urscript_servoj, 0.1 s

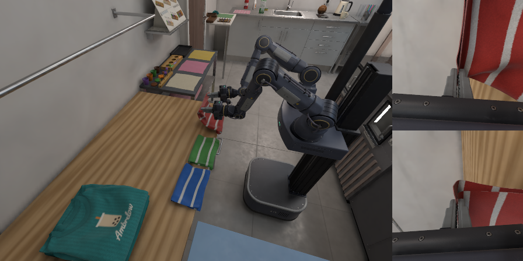R joints 6 65 18 103 -5 -63 -123, 647 -43 971, 96 24 -16, -16 0 -99, 3. L joints -9 61 -5 106 9 -68 72, 646 123 973, 99 -1 -15, -15 0 -99, 3. Torso joints 580. Base. Camera 435 988 1650, 20 -69 -69, -96 -28 0
servoj([0.1023, 1.1418, 0.3148, 1.8012, -0.0807, -1.0913, -2.1534]) # right
rq_move(249) # right
servoj([-0.1598, 1.0682, -0.0934, 1.8545, 0.1591, -1.1949, 1.2642]) # left
rq_move(249) # left
set_torso([0.580])
set_base([0.000, 0.000, 0.0000])

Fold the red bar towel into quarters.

servoj([0.1011, 1.1800, 0.3011, 1.7177, -0.0844, -1.0243, -2.1415]) # right
rq_move(255) # right
servoj([-0.1448, 1.1072, -0.0942, 1.7764, 0.1593, -1.1242, 1.2579]) # left
rq_move(254) # left
